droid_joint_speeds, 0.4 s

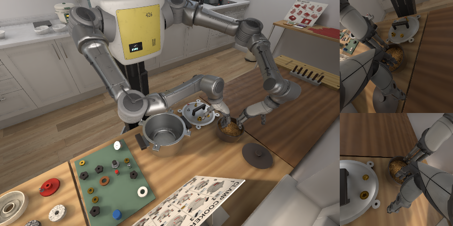R joints 61 13 -74 95 45 -76 45, 544 144 97, -18 -19 -97, 67 70 -26, 94, tips 10 -4 134, 25 106 136, 6 106 136, -11 107 131. L joints 70 47 -80 71 110 -77 -102, 678 287 97, 18 19 -97, 66 70 26, 94, tips 10 4 133, 25 -106 136, 7 -107 135, -11 -107 131. Torso joints 801. Base. Camera 839 -387 703, -55 44 -71, 61 79 2

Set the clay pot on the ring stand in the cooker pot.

[-0.09, 0.05, -0.06, 0.06, -0.09, 0.04, 0.03, 0.09, 0.000, 0.000, 0.000, 0.000, 0.000, 0.000, 0.000, 0.000, 0.000, 0.000, 0.000, 0.000, -0.06, -0.10, 0.03, -0.25, -0.02, -0.03, -0.16, 0.09, 0.000, 0.000, 0.000, 0.000, 0.000, 0.000, 0.000, 0.000, 0.000, 0.000, 0.000, 0.000, 0.000, 0.000, 0.000, 0.000]
